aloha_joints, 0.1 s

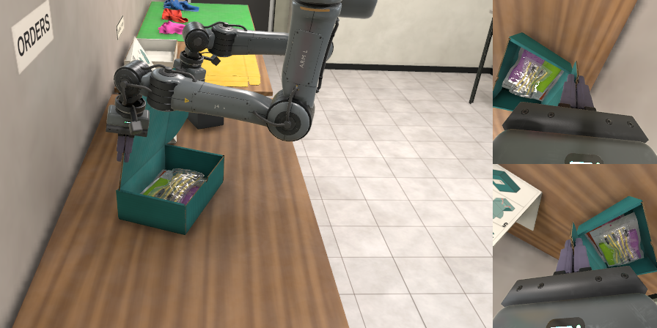R joints -10 9 -16 112 -3 -90 -33, 394 -181 235, 19 -4 -98, -79 59 -18, 7. L joints 0 -1 -6 101 -7 -89 -63, 466 187 236, 19 -3 -98, 95 26 18, 6. Torso joints 683. Base. Camera 79 1286 863, 7 -87 -49, -99 -10 5
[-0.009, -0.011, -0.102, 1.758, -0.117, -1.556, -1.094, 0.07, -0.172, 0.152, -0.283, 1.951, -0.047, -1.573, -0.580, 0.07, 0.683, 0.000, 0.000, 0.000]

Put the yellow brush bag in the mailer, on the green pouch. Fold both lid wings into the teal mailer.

[-0.039, -0.001, -0.141, 1.786, -0.037, -1.553, -0.974, 0.00, -0.174, 0.161, -0.309, 1.952, 0.014, -1.571, -0.479, 0.00, 0.683, 0.000, 0.000, 0.000]
